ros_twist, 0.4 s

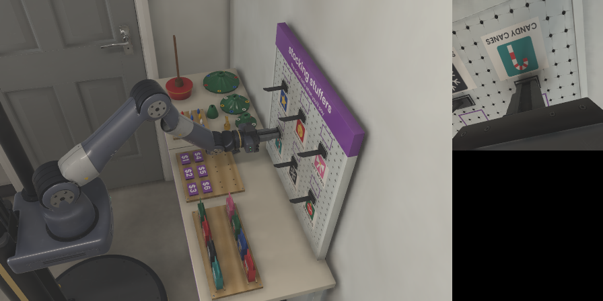R 783 136 175, 100 -2 -1, 2 100 0, 15. Base. Camera 336 -869 1177, 18 68 -71, 97 -26 0

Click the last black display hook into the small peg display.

twist: {linear: {x: 0.039, y: -0.003, z: 0.007}, angular: {x: 0.00, y: -0.01, z: 0.00}}
gripper: {position: 0.000}
cmd_vel: {linear: {x: -0.002, y: 0.000}, angular: {z: 0.001}}
